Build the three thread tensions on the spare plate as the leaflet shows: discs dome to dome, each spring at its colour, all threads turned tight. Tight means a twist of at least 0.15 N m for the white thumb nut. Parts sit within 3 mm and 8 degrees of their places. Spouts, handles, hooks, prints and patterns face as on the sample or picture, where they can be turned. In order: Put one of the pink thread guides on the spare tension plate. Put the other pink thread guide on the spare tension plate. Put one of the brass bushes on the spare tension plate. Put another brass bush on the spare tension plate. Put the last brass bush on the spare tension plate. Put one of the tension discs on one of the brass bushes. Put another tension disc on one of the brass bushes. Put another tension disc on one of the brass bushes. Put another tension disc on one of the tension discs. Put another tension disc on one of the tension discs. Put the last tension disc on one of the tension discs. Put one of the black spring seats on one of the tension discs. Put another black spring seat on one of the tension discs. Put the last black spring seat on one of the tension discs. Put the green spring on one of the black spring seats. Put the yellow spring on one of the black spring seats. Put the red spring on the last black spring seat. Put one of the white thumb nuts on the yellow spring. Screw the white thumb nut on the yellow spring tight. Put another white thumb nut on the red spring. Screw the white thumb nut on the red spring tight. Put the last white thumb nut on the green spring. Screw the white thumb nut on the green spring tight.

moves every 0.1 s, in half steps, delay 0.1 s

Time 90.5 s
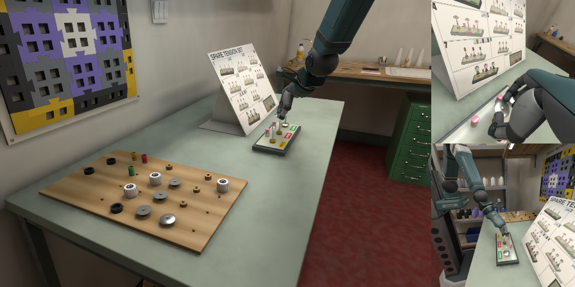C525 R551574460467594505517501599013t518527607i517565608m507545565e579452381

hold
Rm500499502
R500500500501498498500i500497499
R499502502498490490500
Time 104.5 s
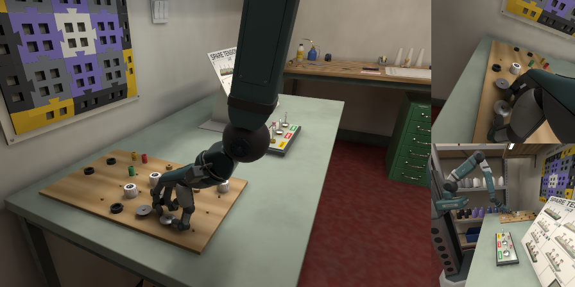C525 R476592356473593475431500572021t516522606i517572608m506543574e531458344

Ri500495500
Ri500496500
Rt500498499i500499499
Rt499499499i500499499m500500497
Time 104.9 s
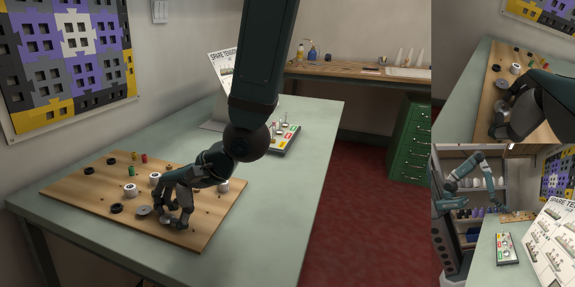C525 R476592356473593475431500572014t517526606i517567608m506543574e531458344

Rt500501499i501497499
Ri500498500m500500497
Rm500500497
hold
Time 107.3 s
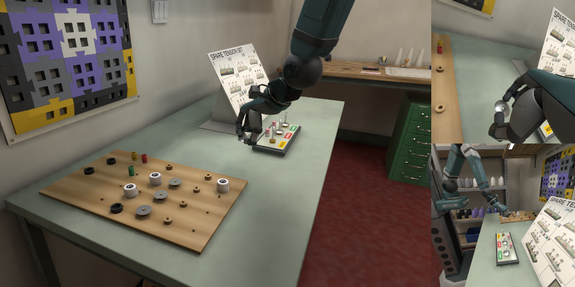C525 R521573415476597493472500596013t517527607i517566608m506544565e565443363

R572500592504516493500
R573500590503516495500
R573500590503516495500
R569500584500516496500
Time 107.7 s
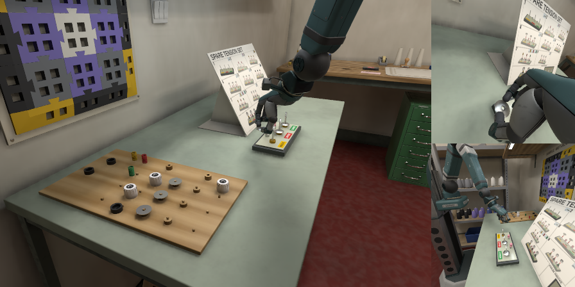C525 R535574433479598497484500599013t517527607i517566608m506544565e572445370

R552502564500510496500
R535504541502506496500
R518504521
Rt500501499i500497499m500500501
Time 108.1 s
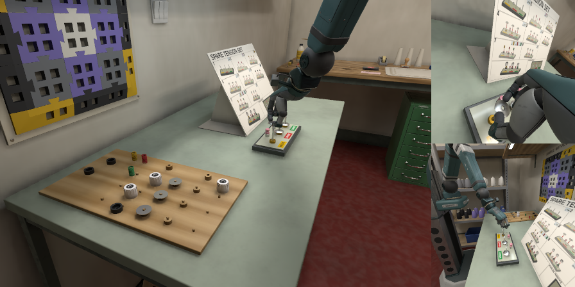C525 R543574443481598498489500599013t517527607i517566608m506544565e575447374

Rm500500502
hold
Rm500500502
R501508498
R501516498
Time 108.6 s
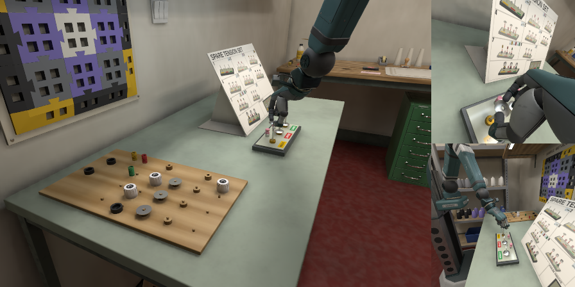C525 R543574443481598498489500599013t517527607i517566608m506544567e575448375

R501522498
R500524500
R500524500499508506500
R501526498500516513500
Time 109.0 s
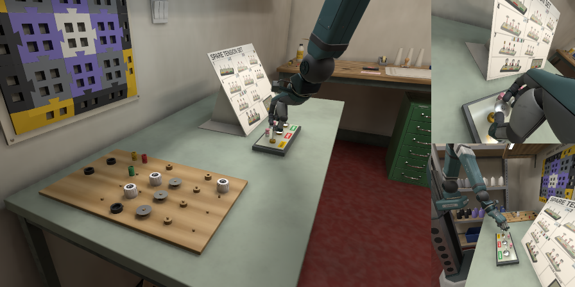C525 R543579443481598498490500599013t517527607i517565608m506544568e574451378

R503530499500522518500
R503534499500522518500
R500532500501514512500
R500526500500506504500
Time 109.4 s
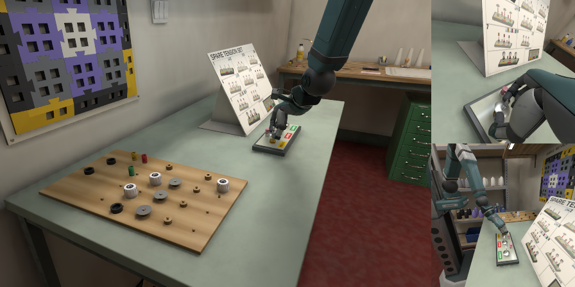C525 R543585443469595501504500600013t517527607i517566608m506544568e573456382

R500516500i500499500
Rt500499500i500501500
Rt500497500i500503500
R501502498500500500500t499494502i499505500
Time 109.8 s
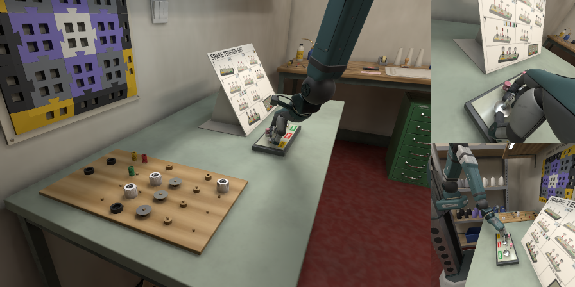C525 R543588443468595502506500600014t517526607i517566608m506544568e572457383

Rt499495500i499506500m500500503
R500500500t500498499m500499505
Ri500501500m500499505
hold
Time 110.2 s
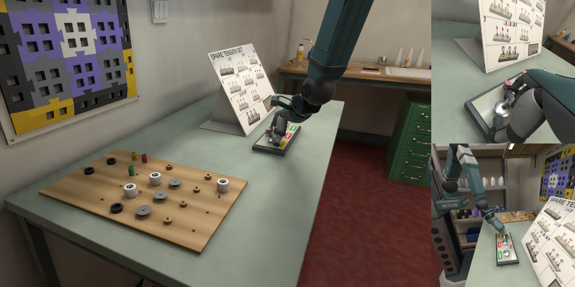C525 R543588443468595502506500600022t516521607i517572608m506544571e572457383

Rm500500502
Ri500500499
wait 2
R500484500
R500464500
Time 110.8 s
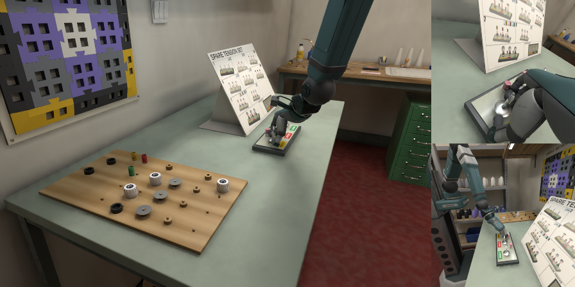C525 R543588443468595502506500600021t517521606i517572607m506543574e572457383

R500434500
R494418495500498500500t500499500i500501500
R470432471501490498500
R444458448499482497500
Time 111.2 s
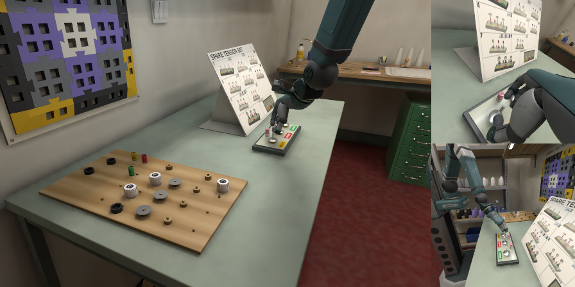C525 R542574442468595502505500600022t517521606i517572607m506543574e574446373

R425484432499476497500
R419496426500472496500
R416502422500470496500
R416504424500470496500
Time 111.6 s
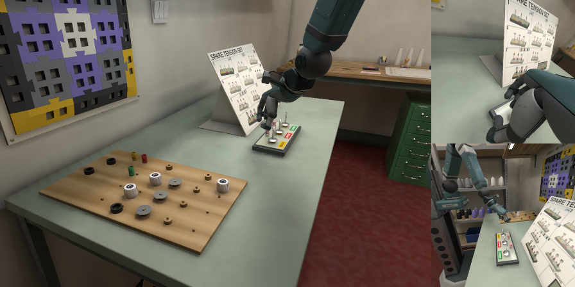C525 R528571428471596496486500599022t517520606i517573607m506543574e568443366

R414504423500470496500
R415504421500470496500
R415502421502470496500
R415502421502468496500
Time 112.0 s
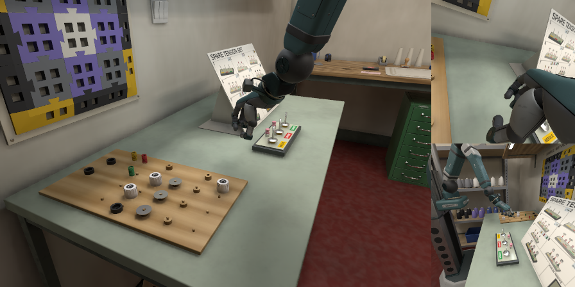C525 R511572412476597491465500594022t517520606i517573607m506543574e561443360

R415504421502468496500
R416504420502468496500
R416502420502470496500
R416502420502470496500
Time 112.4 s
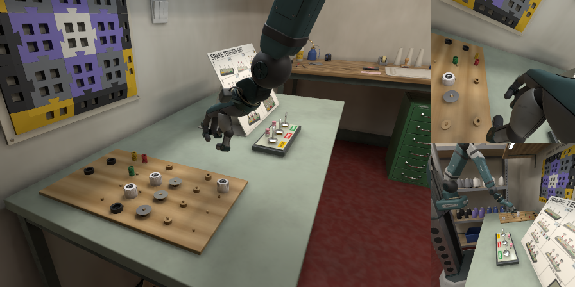C525 R494572396482598488444500583022t517520606i517573607m506543574e553444354

R416504420501470498500
R417510421501472498500
R427528432501476498500
R443550445501482498500
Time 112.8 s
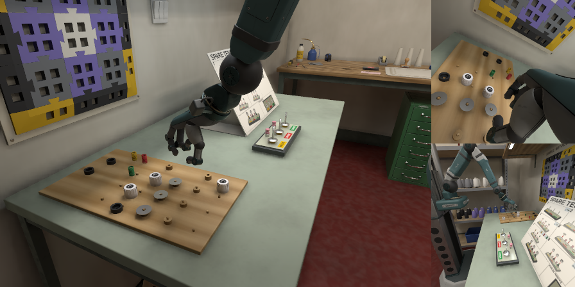C525 R477574381487598486428500570022t517520606i517573607m506543574e544448348

R466552466500490500500
R486540484
R497522494
hold
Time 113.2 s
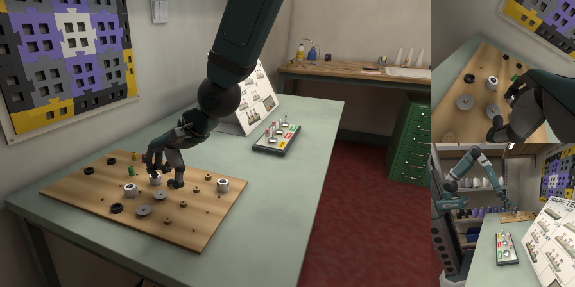C525 R472584375488598486424501565022t517520606i517573607m506543574e537454349

hold
hold
R496508503
R494516503
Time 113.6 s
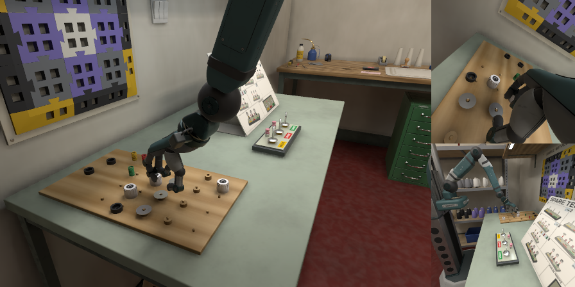C525 R471585375488598485424500565022t517520606i517573607m506543574e537455349

R491524504
R494526503
R497524501
R500518500
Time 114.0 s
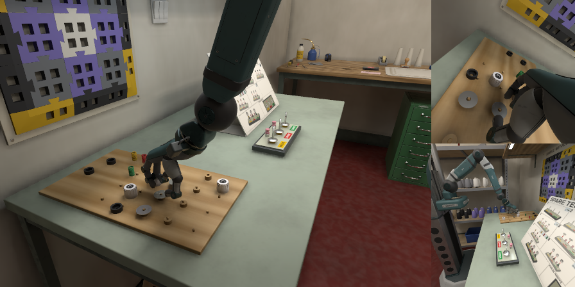C525 R470590375488598485424501565022t517520606i517573607m506543574e534459350

R500510500502500501500
hold
hold
Rt500505500i500496500
hold
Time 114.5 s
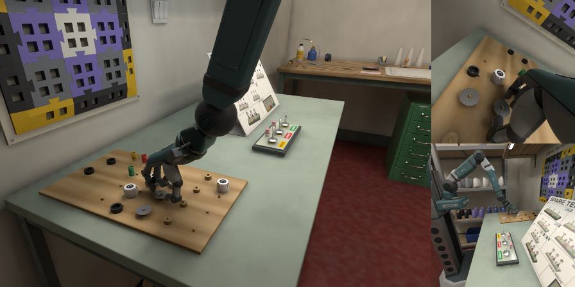C525 R470591375488598486424500565022t517521606i517573607m506543574e533460351

Ri500496500
Rt500502500i500496500
Rt500502500i500496500
hold
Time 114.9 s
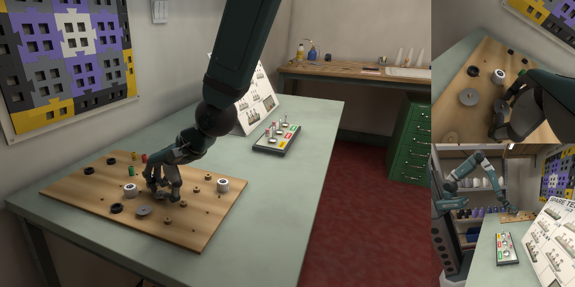C525 R470591375488598486424500565015t517526606i517567607m506543574e533460351

Rt500498500i500500501
Rt500501499i500498499m500500499
Ri500497499m500500497
Rt501503499i501496499
